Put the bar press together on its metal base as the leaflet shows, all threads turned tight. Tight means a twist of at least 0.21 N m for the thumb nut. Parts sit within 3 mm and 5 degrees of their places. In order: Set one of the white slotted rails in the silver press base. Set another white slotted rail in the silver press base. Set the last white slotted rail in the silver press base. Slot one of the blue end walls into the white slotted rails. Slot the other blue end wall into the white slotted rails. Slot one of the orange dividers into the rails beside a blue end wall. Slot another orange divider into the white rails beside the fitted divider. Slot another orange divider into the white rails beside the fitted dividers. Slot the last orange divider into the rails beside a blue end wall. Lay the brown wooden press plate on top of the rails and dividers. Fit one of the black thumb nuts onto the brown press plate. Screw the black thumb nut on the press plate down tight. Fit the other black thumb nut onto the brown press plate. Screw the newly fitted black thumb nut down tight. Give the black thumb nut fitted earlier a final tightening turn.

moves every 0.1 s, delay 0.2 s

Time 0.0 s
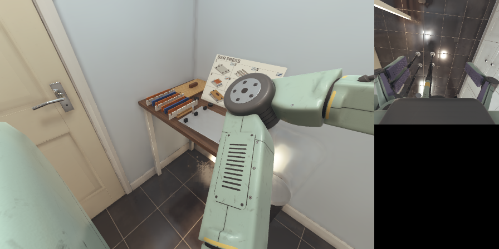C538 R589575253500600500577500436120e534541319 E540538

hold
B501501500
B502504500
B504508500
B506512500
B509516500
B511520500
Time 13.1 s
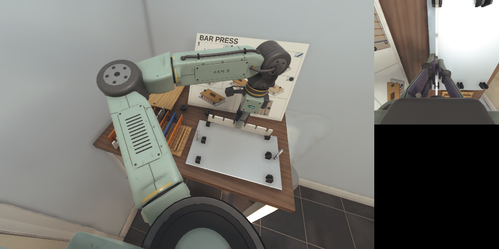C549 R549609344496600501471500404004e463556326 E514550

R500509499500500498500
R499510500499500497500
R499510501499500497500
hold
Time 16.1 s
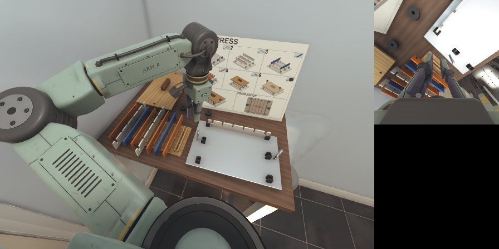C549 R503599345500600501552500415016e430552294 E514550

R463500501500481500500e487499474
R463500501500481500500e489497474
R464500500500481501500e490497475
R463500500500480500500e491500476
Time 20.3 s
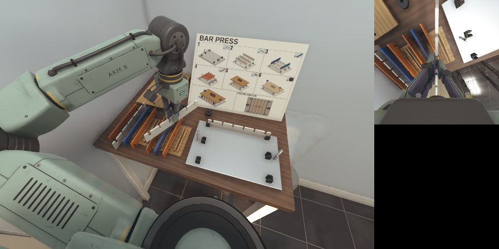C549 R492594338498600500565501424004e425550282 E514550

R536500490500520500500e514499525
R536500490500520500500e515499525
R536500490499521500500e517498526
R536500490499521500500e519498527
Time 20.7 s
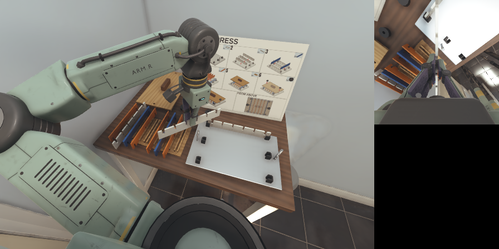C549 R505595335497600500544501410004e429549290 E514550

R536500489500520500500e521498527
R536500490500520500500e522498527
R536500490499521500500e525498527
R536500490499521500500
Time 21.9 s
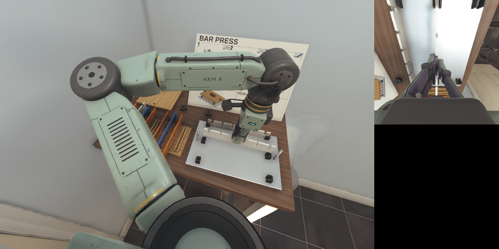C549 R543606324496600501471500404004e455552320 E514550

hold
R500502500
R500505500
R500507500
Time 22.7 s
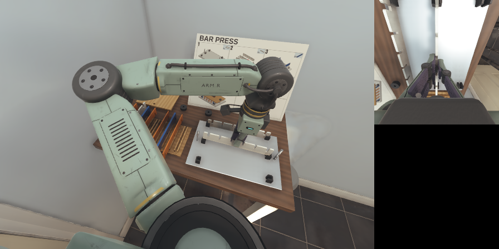C549 R542609324496600501471500404004e455553320 E514550

R500508500500500498500
R499510500500500498500
R499510500499500497500
R499506500
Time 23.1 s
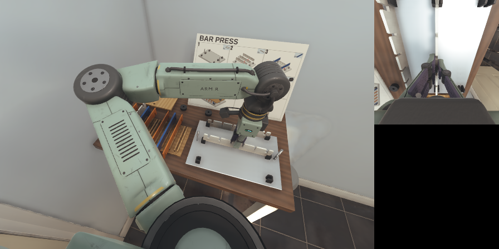C549 R543612324498600501471501404004e454555320 E514550

hold
hold
hold
R500501500500500500510
hold
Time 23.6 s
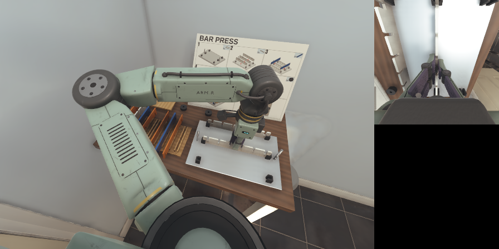C549 R542614324500600500471500404004e452558319 E514550

R500500500
hold
hold
hold
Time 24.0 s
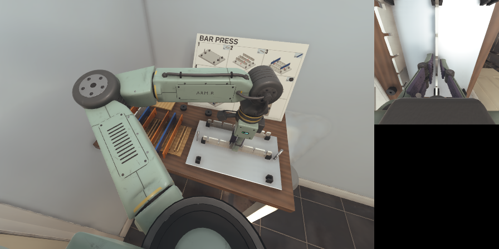C549 R542614324500600500471500404016e452558319 E514550

R500484500
R498468501500499500500e500484495
R487463504500494500500e491482487
R475469507500489500500e481485479
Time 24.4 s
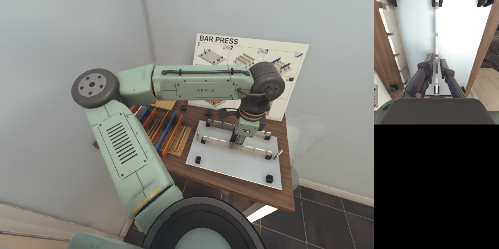C549 R542608324500600501472501404016e452555318 E514550

R464481511500484500500
R457492512500481500500
R456500513499480500500
R455501513499481501500e471503468
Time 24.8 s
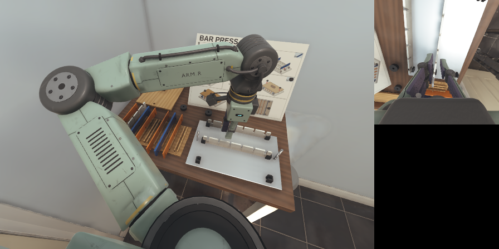C549 R529599328501600501492501400016e442552308 E514550

R455500513500480501500e474501467
R455500513500480501500e476502467
R456500513500481500500e479504469
R455500513500480501500e482502470
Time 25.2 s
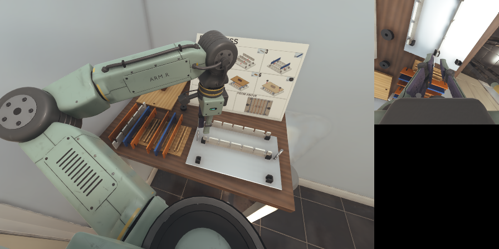C549 R511599333500600500520500402016e430554295 E514550

R456500513500480501500e485501472
R457500513500481501500e486504474
R455500514500480500500e488504475
R455500513500480500500e490501476
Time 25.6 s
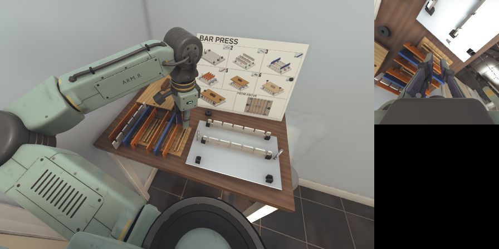C549 R492599339500600500546500411016e423555283 E514550

R456500513500481501500e492500479
R456500513500481501500e493501481
R456500513500480501500e495500484
R455500513500480501500e496499486
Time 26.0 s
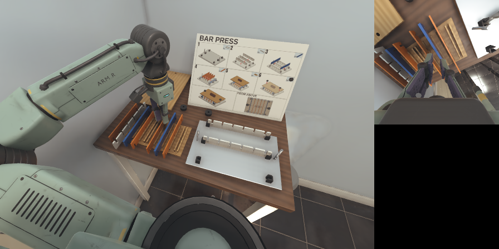C549 R474599344500600500569500428016e420556274 E514550

R455500513500480501500e497498488
R455501513501480500500e497500489
R457504513501481500500e498501493
R459509512500482501500e498503495
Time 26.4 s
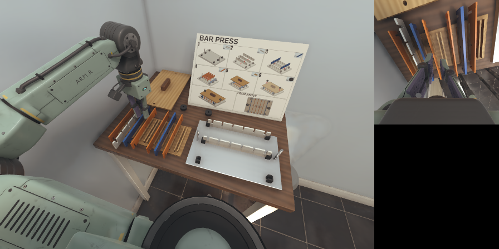C549 R458599349500600499585500447016e419556270 E514550

R471518509500487501500e498508499
R486525505500493501500e497512498
R495519502
hold
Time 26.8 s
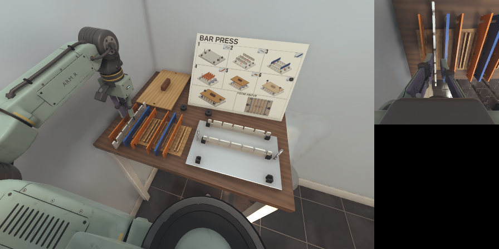C549 R443606353500600499595500468016e417559268 E514550

hold
hold
R501508500
R501517500501500500500
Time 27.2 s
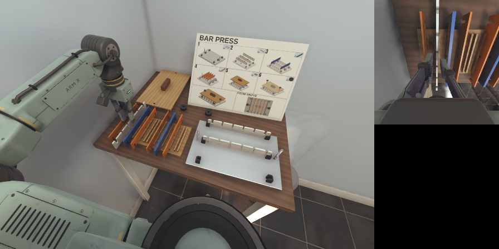C549 R443608354500600500595500468016e417560268 E514550

R501521500
R500517500
R500510499
hold
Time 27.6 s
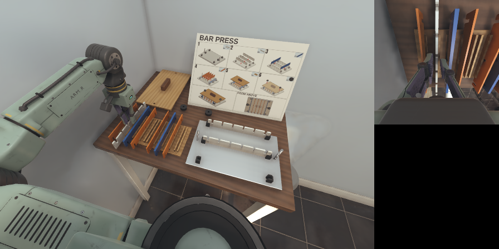C549 R443615354500600500595500468016e416564268 E514550

hold
R500500500500500500484
hold
hold
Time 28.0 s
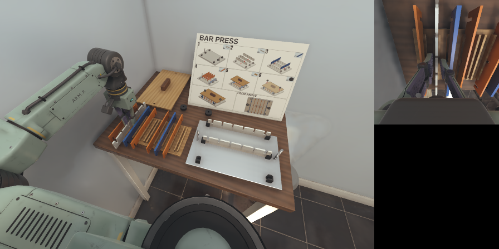C549 R443616353500600500595500468015e416565267 E514550

hold
hold
hold
hold
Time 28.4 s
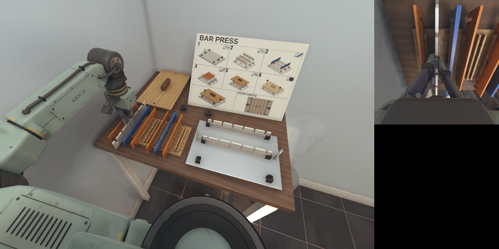C549 R443616353500600500595500468004e416565267 E514550

hold
R500484500e502489501
R501467500e503481500
R504454498500502500500e505476502
R509452495500505500500e506475502
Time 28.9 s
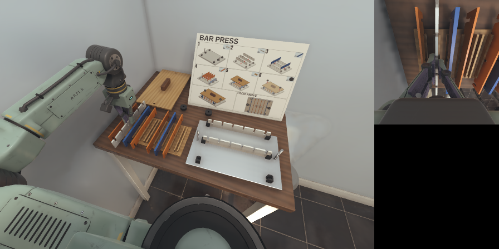C549 R443610353500600500595501468004e417561267 E514550

R522464489499510500500
R534480483499516500500
R540494479499519500500
R541498478499519500500e501496499
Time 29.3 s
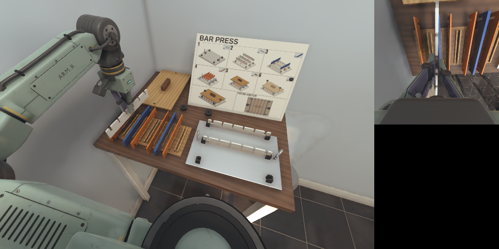C549 R449595350499600500591501459004e418554268 E514550

R540500478499519500500e504483495
R540500478499519500500e505482497
R541501478499519500500e503491502
R541501479500519500500e502498507
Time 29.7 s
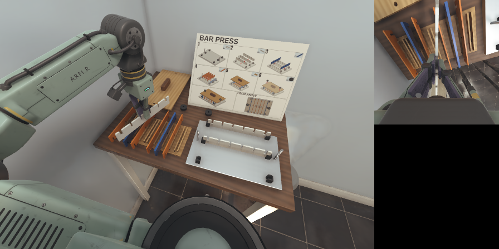C549 R468594340498600500574501433004e420549266 E514550

R542501478499520500500e503499512
R541500478499520500500e504499514
R541500478499520500500e506497517
R541500478499519500500e507497520
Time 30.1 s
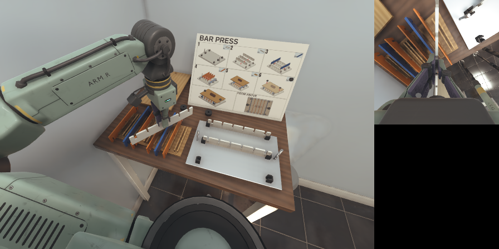C549 R485594331497600500553502415004e421548270 E514550

R541500479499519500500e509496523
R542501479499520500500e511495526
R541500479499519500500e513493527
R541500479499519499500e516500534
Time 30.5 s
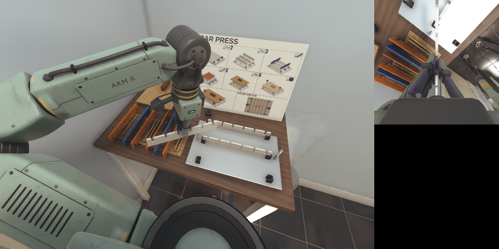C549 R502594322496600501527502404004e425546280 E514550

R540500479499519499500e519503537
R540500479499519500500e523498537
R541500478500519500500e528491535
R541501479500519500500e531489534
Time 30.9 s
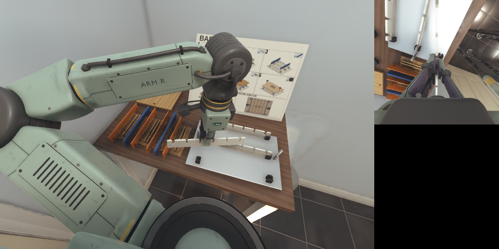C549 R516595314496600500504501400004e430546290 E514550

R538510480499518500500e532492533
R533520483499516500500e531505535
R522527489499510499500e522513527
R509528495500504499500
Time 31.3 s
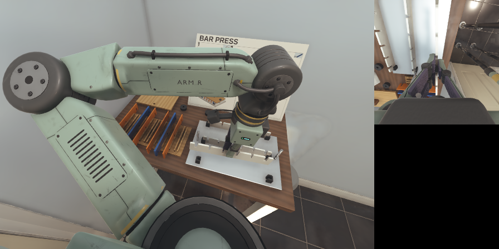C549 R534599305495600501475500403004e447542309 E514550

R501519499
hold
hold
hold
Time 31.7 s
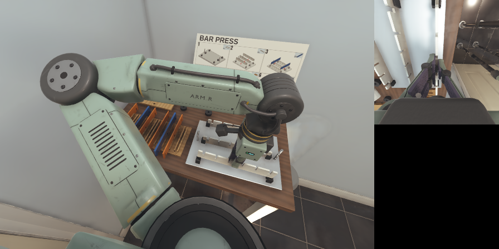C549 R536607304496600501471500404004e449546312 E514550

R500503500
R501505500
R501507500
R501507500
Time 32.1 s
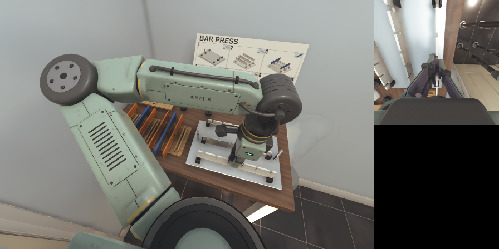C549 R536607304496600501471500404004e449546313 E514550

R500505500
R501504500
R501505500500500499500
R500508500499500498500
